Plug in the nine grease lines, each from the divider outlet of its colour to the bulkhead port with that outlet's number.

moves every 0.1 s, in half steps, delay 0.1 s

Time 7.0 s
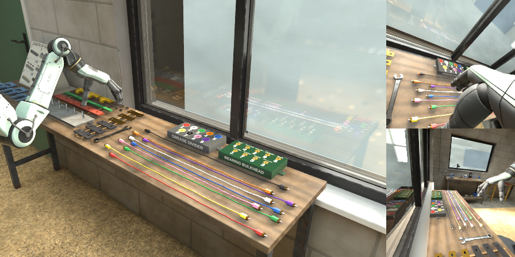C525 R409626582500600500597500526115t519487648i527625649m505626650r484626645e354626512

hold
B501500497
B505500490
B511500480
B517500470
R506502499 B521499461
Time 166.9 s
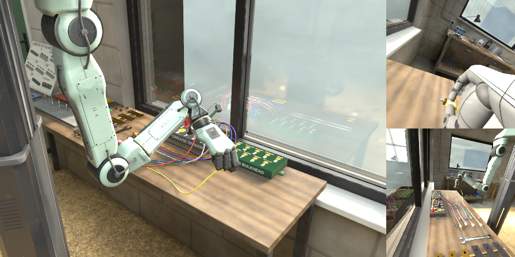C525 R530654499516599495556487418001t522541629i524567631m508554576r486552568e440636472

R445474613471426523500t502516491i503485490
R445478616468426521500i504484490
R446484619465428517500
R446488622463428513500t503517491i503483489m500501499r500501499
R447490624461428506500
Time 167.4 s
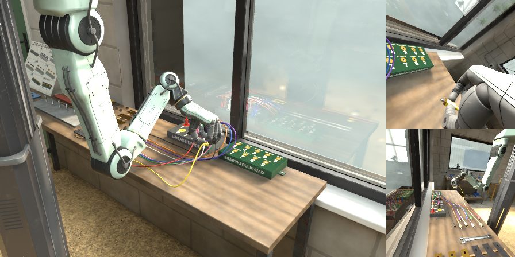C525 R515647528508596473596486478000t522541629i524567631m508553578r486551570e441635481

R446492626460430501500t503519490i504482488
R446496626460430493500
R447500624461430489500
R449504624463430483500t503520489i504481487m500500499r500500499
R453510622466430478500
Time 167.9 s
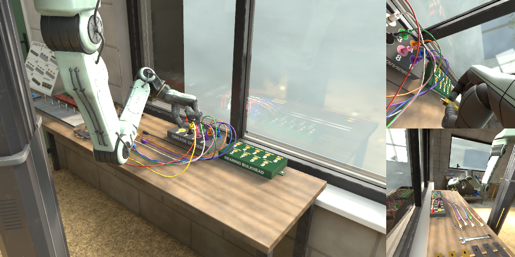C525 R501644561537579450588489547000t522541629i525567631m508554577r486552569e438632495

R455516620469430475500
R459522618472430470500
R464530617477430466500
R472540606481432464500
R483550591487436466500
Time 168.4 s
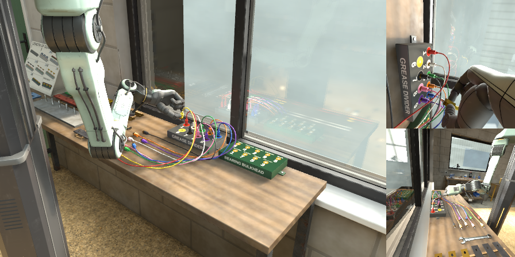C525 R493647592578552465545493589000t522541629i525567631m508554576r486551568e433631499

R494556572491442471500
R504556552494454478500
R508552533495466484500
R509540519497476490500
R507526507500486497500
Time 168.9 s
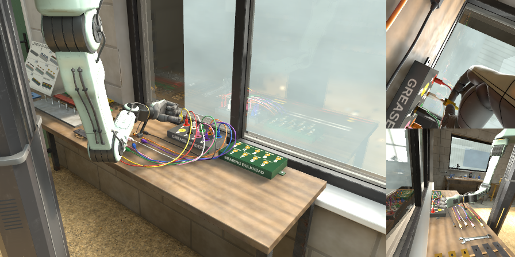C525 R491660615597524507493500600000t522541629i525567631m508554576r486551568e434632495

R503512502500494500500
R500502500500498500500t502516491i503484489m500500499r500501499
R500500500t502512494i502488492m500501498r500501498
Rt502509496i502490494
Ri502490494m500500499
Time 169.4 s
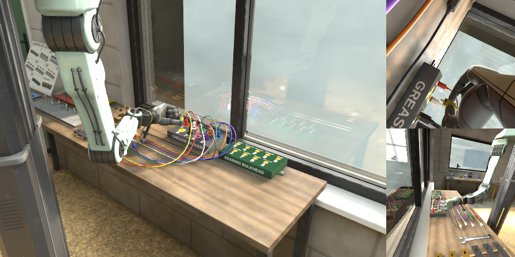C525 R492663616597522513487500599000t522541629i525567631m508554576r486552567e434632494

Rm500499500r500500501
hold
hold
R500512500
R500524500
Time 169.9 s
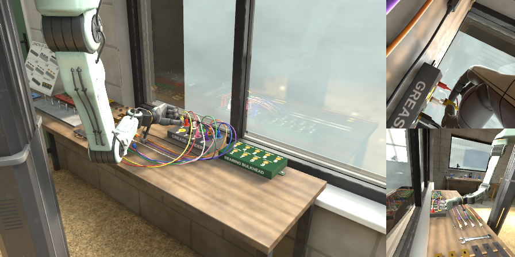C525 R492663616597522513487500599001t523541629i525567631m508554575r486552567e434632494

R500526500501500498500
R500522500
R500518500
R500512500
R500512500
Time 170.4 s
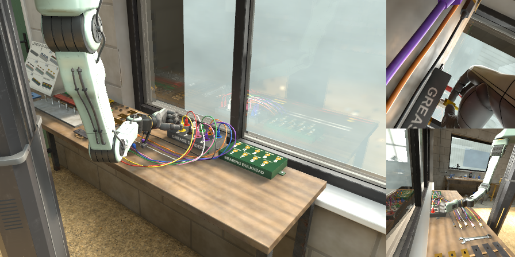C525 R492669616597521513487500599001t523541629i525567631m508554575r486552567e434632495

R500512500t502510495i502489493m500500501r500499500
Rt502512494i502487492
Rt503515493i503486491
R501508498t503517492i504484490
Rt503518491i504482488
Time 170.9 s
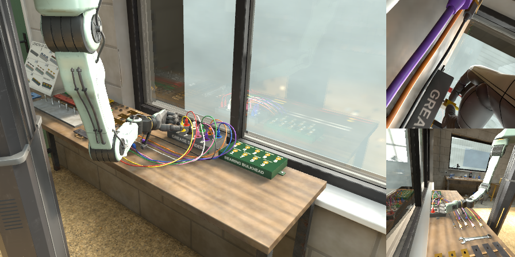C525 R492670616597521513487500599001t522541629i524567631m508554576r486552567e434632496

R501508498t504523487i505478484
R501510498t506530481i507472478
R501512498t506531480i507472477
R501514498t506532480i507470476
R502516497
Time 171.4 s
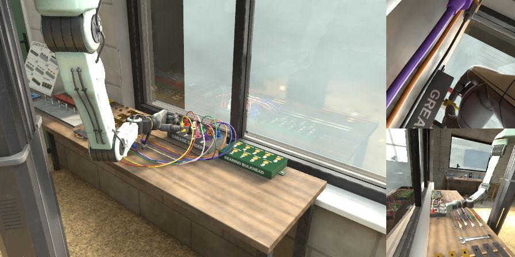C525 R492670616597521513487499599000t522541629i525567631m508554576r486552567e434632496

R502516497
R502520497t506531479i507470475
R502522497
R502524497
R504526495
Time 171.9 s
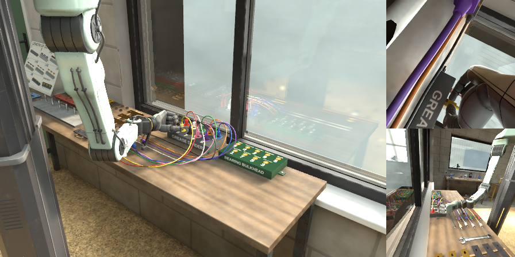C525 R491671616597521513487499599000t521542629i524568632m508554576r486552567e434631496

R504526495
R502522494
R502526494
hold
hold
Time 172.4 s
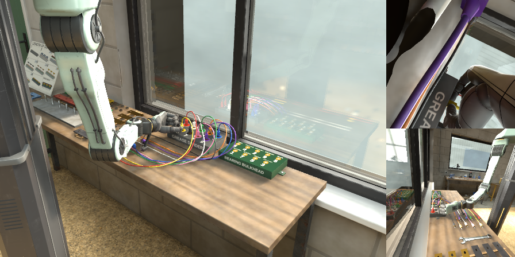C525 R491672616597522513487499599000t520543628i524568632m508554576r486552567e434631497

R502516497
R501506498
R501500498
R500498500
R500496500
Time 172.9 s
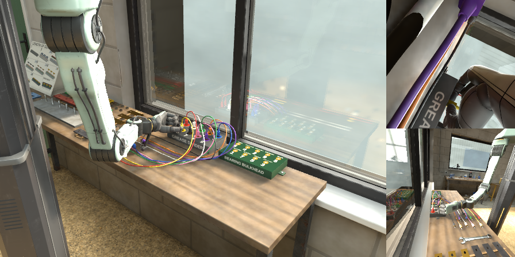C525 R492672616597522513487500599000t520543629i525568632m508554576r486552567e434632496

Rt506529481i507471477
Rt505526484i506474481m500501499r500501499
Rt505527483i506473480
Rt506529480i507471477r500501500
Rt506531478i508470475m500499500r500500501
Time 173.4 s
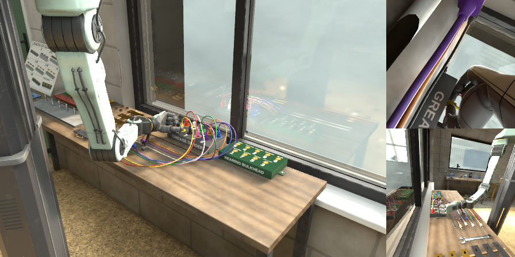C525 R491672616597522513487500599000t521542629i524568632m508555575r486552566e434632496

Rt506531479m500499501
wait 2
Rt503517491i504482489
Rt500500499i500499500m500500499
R502500501t500499500i500501500
hold
Rt500499500i500502500
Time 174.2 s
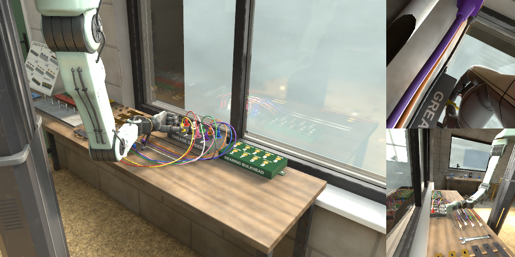C525 R491672616597522513487500599000t521541629i524568632m508554575r486552567e434632496

hold
Rt500495500i499506500m500500501
Rt501491501i499509499m500499507r500498505
Rt501491500m500500508r500499506
Rt501497500i500504499m500501508r500499506
Rt500502499m499500507r500499506
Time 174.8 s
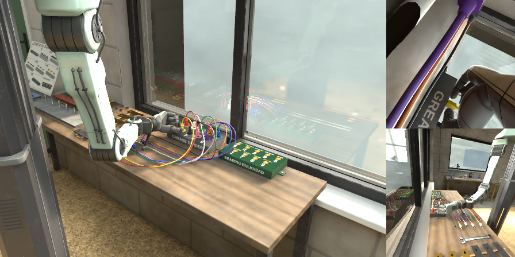C525 R492672616597522513487500599015t522532629i523578631m508553582r486551572e434632496

Ri500499499m499499506r500498505
R498500499t500502500m500499505r500498505
R496500499m500500502
R487498498m500500501
R474494496499500502500m500500501
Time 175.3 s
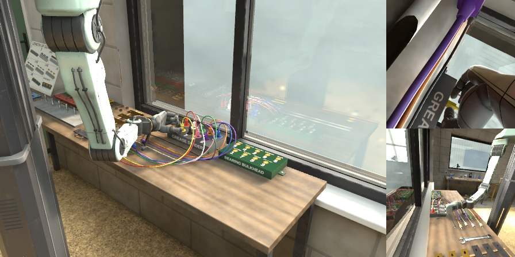C525 R491672616597522513487500599011t522535629i523578630m508553589r486549579e434632496

R459486492501502506500
R444476489501508513500
R436462486499512522500
R437450481501516533500
R441442479501520540500
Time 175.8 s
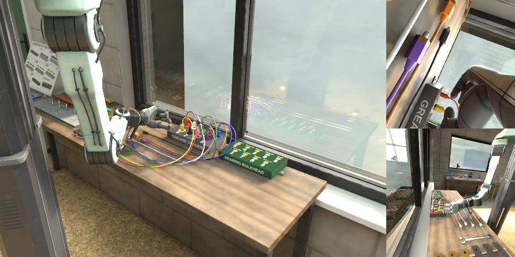C525 R477666613594534507493498600011t522535629i523578630m508553590r486549579e431632493

R438436473502522551500
R430430464505524561500
R420430457508526567500
R413432449510528574500
R408438446515530578500
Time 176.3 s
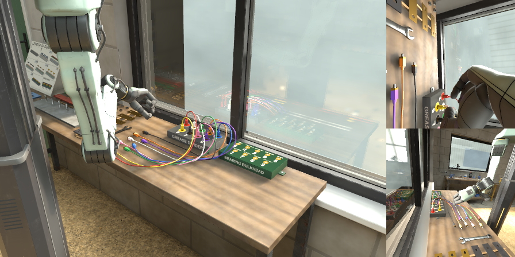C525 R456650602562578494516495599011t522535629i523578630m508553590r486549579e428632495

R405444443519532576500
R405454443522534572500
R408464446525532568500
R417476454525530560500
R429490465521524552500
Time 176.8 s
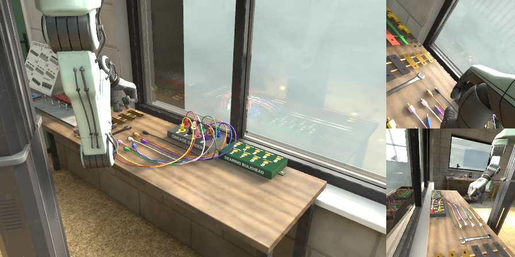C525 R428638588500600506546495589011t522535629i523578630m508553590r486549579e428634489

R443504476517518542500
R459516488512512531500
R475518497509506519500
R490512500
R497504500500500503500
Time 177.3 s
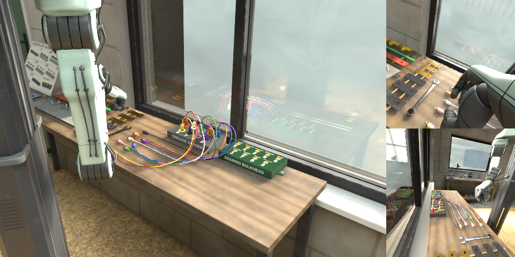C525 R415640584473594520557499582011t522535629i523578630m508553590r486549579e430636476

R500500500
hold
R500502500
R500510500e499512502
R501524498e500526503
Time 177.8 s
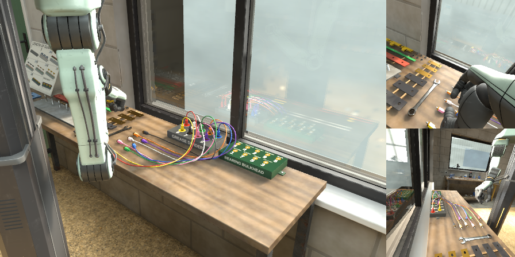C525 R415640584472594520557500582011t522535629i523578630m508553590r486549579e430636475

R501536498e500538503
R500544500e500542500
R500554500e501544496
R500552500e501544496
R500546500e501542498
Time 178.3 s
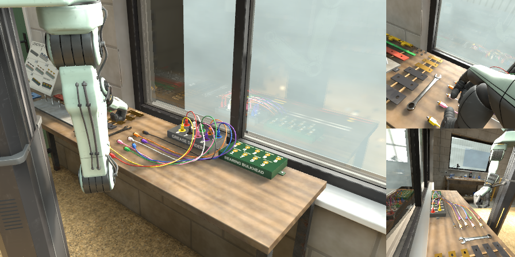C525 R415653584472594520557500582011t522535629i523578630m508553590r486549579e430646475

R500540500e499540502
R500538500e499540502
R500538500e499540502
R500542500e500540500
R500540500e500540500
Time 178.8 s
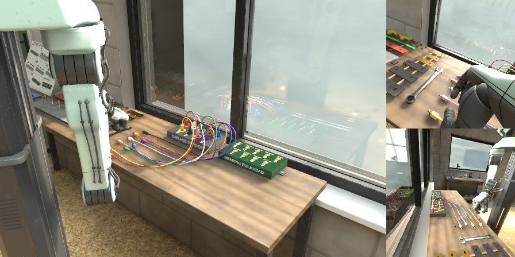C525 R415664584472594520557500582011t522535629i523578630m508553590r486549579e430657475

R500538500e499540502
R500538500e499540502
R500540500e500540500
R500536500e500540503
R501524498e499538509
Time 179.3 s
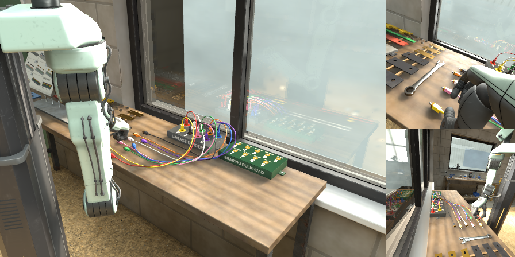C525 R415675584472594520557500582011t522535629i523578630m508553590r486549579e430669475

R500510500
R500502500
hold
hold
hold
R491506506
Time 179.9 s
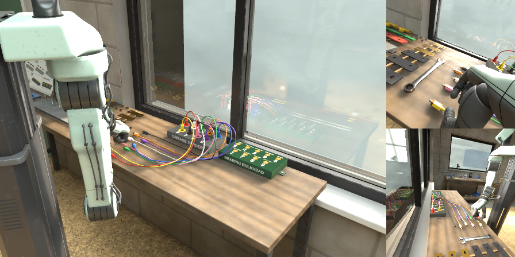C525 R415677584472594520557500582011t522535629i523578630m508553590r486549579e430673475

R482510511500498500500
R478516514
R479522515500498500500
R483524510
R491522506
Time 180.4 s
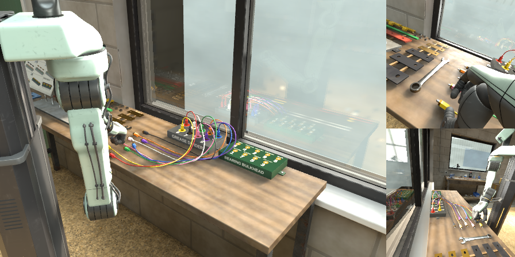C525 R410681587472594519556500583011t522535629i523578630m508553590r486549579e429673477

R496518502
R500512500
R500506500
hold
hold
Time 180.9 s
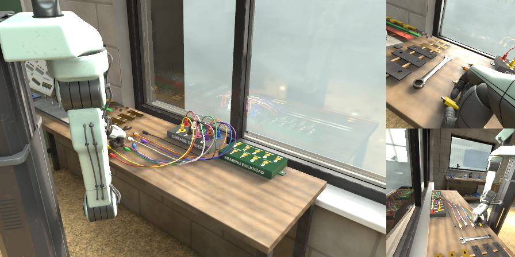C525 R409685588472594519556500583011t522535629i523578630m508553590r486549579e429673475

hold
Rt500503500i500497500
Rt500504500i500495500
Rt500504500
Ri500495500
Rt500502500i500495500
Ri501495500
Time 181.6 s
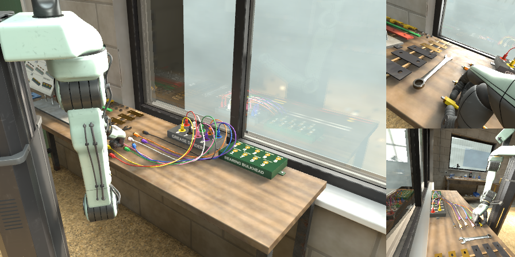C525 R409685588472594519556500583005t522539629i524573631m508553590r486549579e429673475

Rt500498499i500499499
Rt501501498i501497498m500500498r500500498
Rt501505497i501495497m500499496r500500496
Rt501503498i501497498
R500498500t500503499i500498499m500500496r500500497
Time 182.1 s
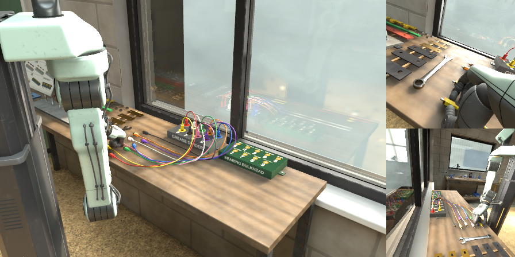C525 R409685588472594519556500583003t523539628i525569630m508552588r486549577e429673475

R500496500i500498500m500500496r500501497
R500492500t500503500
R500486500t500504499i500497499m500501497r500501498
R500478500t501505499i501496499r500501498
R500472500i501495498m500501497r500501498
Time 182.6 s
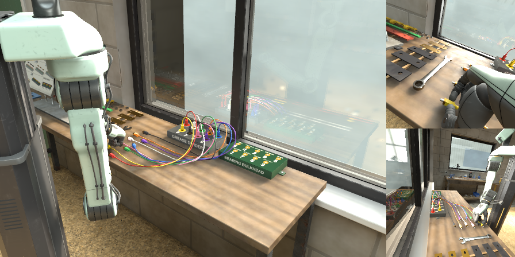C525 R409684588472594519556500583001t522540628i524569630m508552583r486550573e429673476

R500478500t500506498i501494497r500501498
R500488500t500505498i501494497m500500497r500501497
Rt500503499i501496498
R500500500r500500499
hold
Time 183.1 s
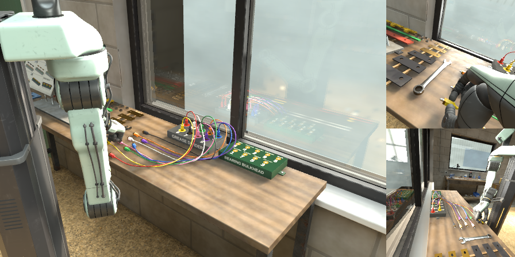C525 R409679588472594520556500583001t522541628i525568631m508553578r486551569e428673479

R506492499496496495500t501505498i501494497m500500501r500499501
R516474495489490487500t501509496i501491495m500501500
R531460491487482481500m500500499r500500499
R548456485486476475500t501511496i502490495r500501498
R568454478485470469500t501512495i502488494m500500498
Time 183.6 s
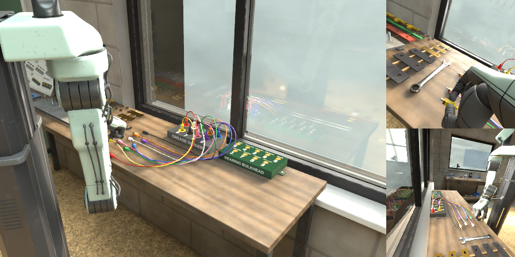C525 R413674586479597512550500587001t523541628i524568631m508554578r486550570e428672484

R587452472486464468500m500500499
R600454471487460466500t502512494i503487493r500500501
R606458470490460466500t502513494i503486492m500500501
R606462470494462468500t502514493m500500502
R606466470496462468500i501485491r500499501
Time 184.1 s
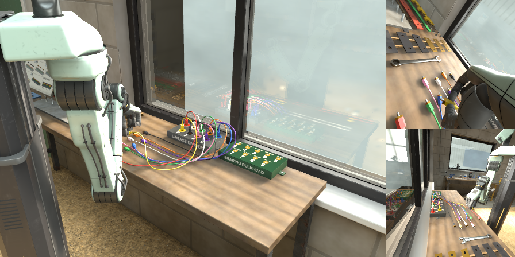C525 R438662579507600499518500598000t523542629i526568631m508553577r486551569e432670494

R607468472499462467500t501515492
R610470471501464468500i500484490
R610474474502466470500t503516491i496485490
R608476474505466469500
R605478475507466470500t505517491i500483488m500500499r500501499
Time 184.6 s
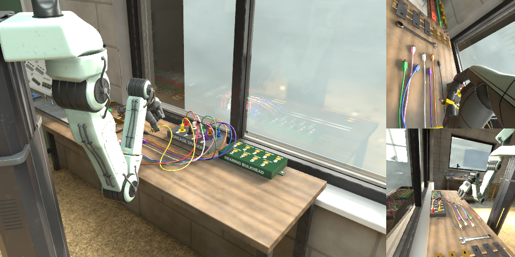C525 R470653571535593507483499598000t521542629i528567632m508554578r486550570e443669494

R604480476507468470500
R605484478508470471500t504518491i503482488m500500498
R606486480513470472500t503516492i502484489r500501499
R606488480514470473500
R609490480516470472500t502511495i502489493m500501498r500501498
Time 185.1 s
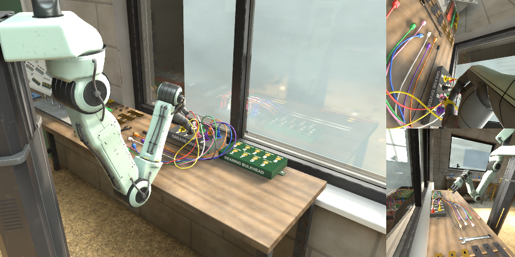C525 R500647566553580529453500588000t523542629i525568632m508554577r486552568e454669488

R613494483518470471500t502509496i502491494
R617498486522468474500r500500499
R618504487523468475500
R613512491523472475500m500500501
R602520495524476478500t502511495i502490493
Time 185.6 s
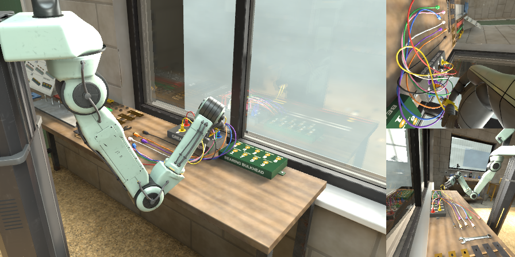C525 R531645563557557559429499570001t523541629i525568631m508555575r486552567e466666482

R590528501521480481500t502513494i502488492
R580538509519484484500t502515493i503486491
R571546515518486486500t502517491i503484490
R550556529517488487500t503519490i504482489
R528564550515492489500t503520489i504481487
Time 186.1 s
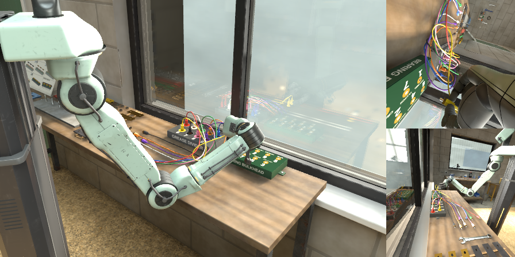C525 R556653565551534579416499555001t523541629i525568631m508555576r486552567e478662480

R503556561510496493500
R480536558504500495500
R472518546t502521488i504480487
R475506534501500498500
R484502518
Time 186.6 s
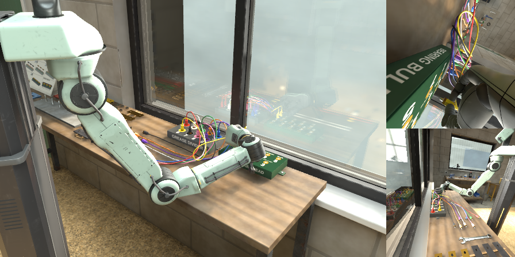C525 R557664578550524583414500552000t523542629i524568631m508555576r486552567e477661484

R493502507
hold
hold
R500500500
hold
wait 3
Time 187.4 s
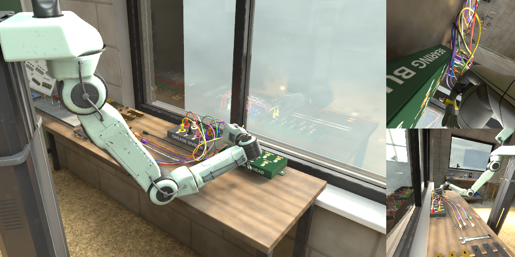C525 R555664581550524583414500551000t522542629i525568632m508555576r486552567e476662484

hold
hold
hold
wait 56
R500506500
R502512501
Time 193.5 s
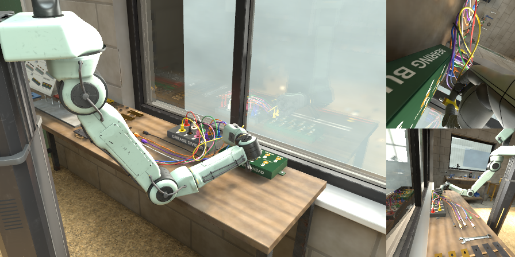C525 R555665581550523583414500551000t522542629i525568632m508555576r486552567e476662484

R502514501503498500500
R499512502504498501500
R495508504
R490504507
R489502509
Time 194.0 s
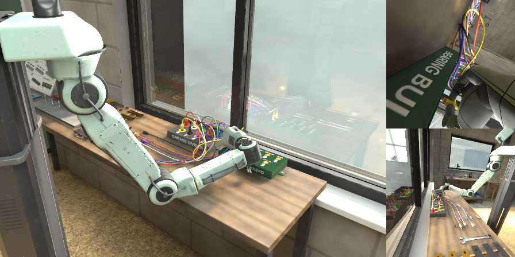C525 R555668581549522584414498551000t522542629i525568632m508555576r486552567e476662484

R491502509
R495506504
R497510500
R500512500
R500512500
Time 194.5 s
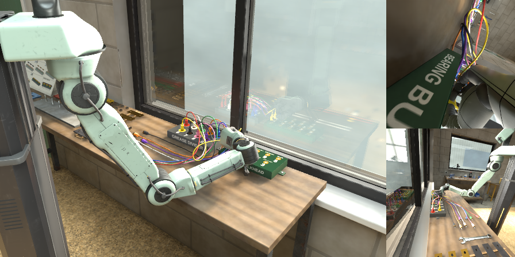C525 R553669583549522584414499551000t522542629i525568632m508555576r486552567e474663485

hold
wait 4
Rt503522488i504478486
R502506501t505530480i506471477r500499501
R502508501t506531479i507470476
R502508501i507469475
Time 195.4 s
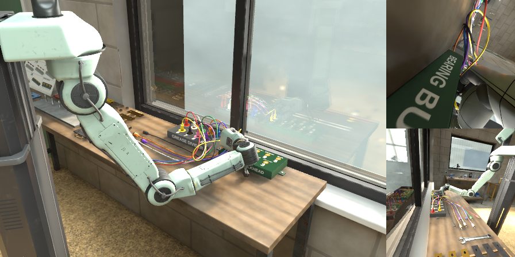C525 R553670583549522584414499550000t521542629i524568632m508555576r486552567e474663484

R502510501t506532478
R502514501
R503518500
R503520500
R503522500
